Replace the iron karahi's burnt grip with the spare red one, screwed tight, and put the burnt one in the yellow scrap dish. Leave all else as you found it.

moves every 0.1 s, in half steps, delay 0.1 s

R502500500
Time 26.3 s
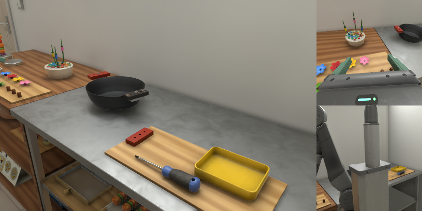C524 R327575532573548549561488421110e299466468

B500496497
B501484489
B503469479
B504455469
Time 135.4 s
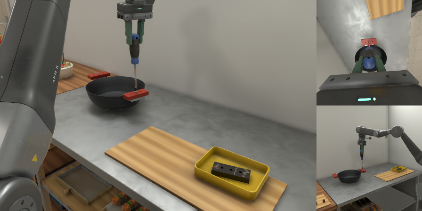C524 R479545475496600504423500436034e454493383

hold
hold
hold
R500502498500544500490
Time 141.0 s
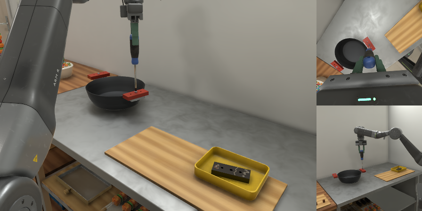C524 R480545475500600500518500402033e453495386

hold
R500502498500508500500
R500502498500544500500
R501502496500584500500
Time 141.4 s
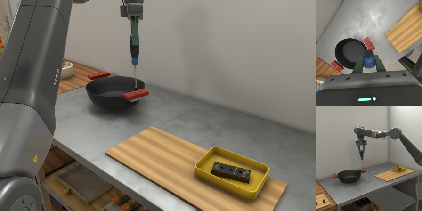C524 R480545475500600500516500401033e453495386

R501502496500604500500
R501502496500608500500
R500502498500608500500
R500502498500608500500
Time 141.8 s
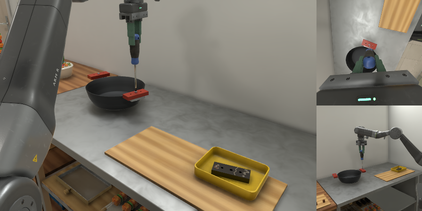C524 R480545474500600501451501413033e453495385

R499502496500608500500
R499502496500608500500
R500502498500608500500
R500502498500608500500
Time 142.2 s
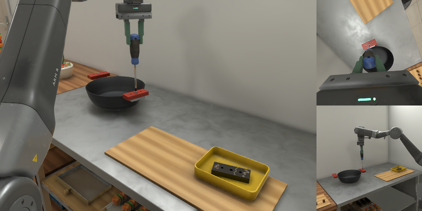C524 R480545474500600501404500474033e453495385

R500502498500608500500
R500502498500608500500
R500502498500608500500
R500502498500608500500
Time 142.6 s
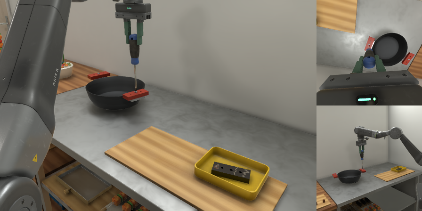C524 R479545474500600500413500550033e453495385

R500502498500606500500
R500502498500606500500
R500502498500608500500
R502502498500608502500
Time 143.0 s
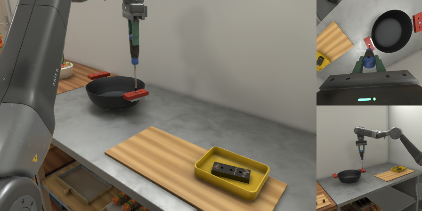C524 R479545474500600500474500597033e453495385

R502502500500606502500
R502502500500606500500
R500502500500608500500
R500502498500608500500
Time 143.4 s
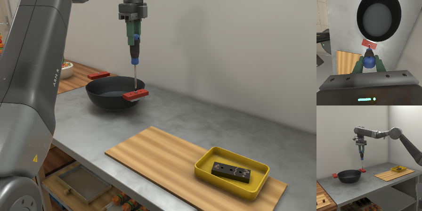C524 R479545475500600500550500587033e453496386

R502502498500608500500
R502500498500600500500
R502494498500564500500
R502488498500516500500
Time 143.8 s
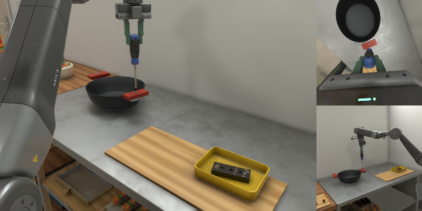C524 R479545475500600500596500527033e453496386

R499488496500460500500
R499494496500416500500
R499496496500396500500
R499498496500394500500
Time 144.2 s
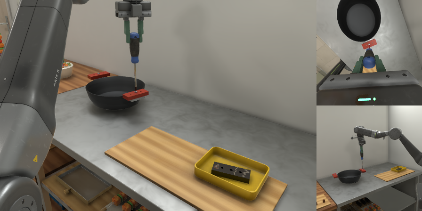C524 R479544475500600500589500546033e453496386

R499498496500394500500
R499498496500394500500
R501498496500394500500
R501498496500394500500
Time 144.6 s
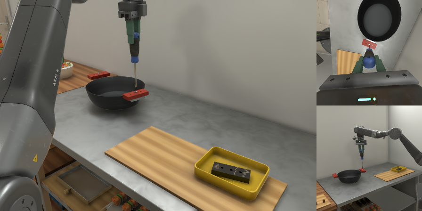C524 R479544475500600500539500592033e453495386

R501498496500394500500
R501498496500394500500
R501498496498394500500
R502498498498394500500
